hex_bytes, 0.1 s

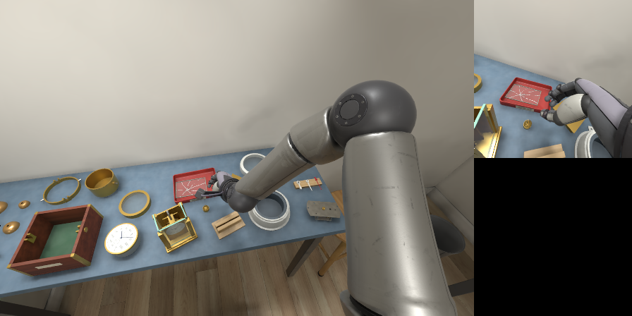R -80 546 364, -51 86 9, 8 -5 100, 14, tips 12 26 105, 21 53 106, 5 53 106, -8 33 55. Base. Camera 692, 0 74 67, 100 0 0

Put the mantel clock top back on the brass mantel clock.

7748F37EF79484B8CBD27800800800800800800800800800800800800800800800
